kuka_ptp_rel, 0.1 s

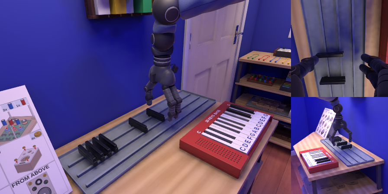R joints 111 23 -119 86 -70 18 -23, 881 -130 77, 4 -1 -100, -100 9 -4, 112, tips 0 -68 177, 15 67 179, -15 67 178. Torso joints 577. Base. Camera 442 356 438, 66 -61 -43, -69 -72 -3

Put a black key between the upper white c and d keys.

PTP_REL {A1 -0.51, A2 -0.68, A3 -0.31, A4 -1.59, A5 0.31, A6 0.10, A7 -0.51}
GRIP(112.1)
SET_torso({t1 1.0})
